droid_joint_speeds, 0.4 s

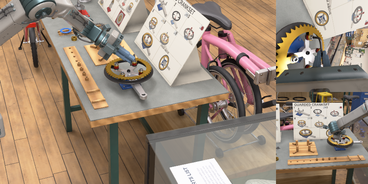R joints 31 49 51 107 64 -65 32, 699 -67 112, 65 -53 -55, 44 -33 84, 6. Torso joints 519. Base. Camera -38 -1473 985, 40 74 -54, 88 -47 1

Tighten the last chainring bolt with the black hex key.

[0.03, -0.02, 0.00, 0.03, -0.05, 0.07, -0.01, 1.00, 0.000, 0.000, 0.000, 0.000]
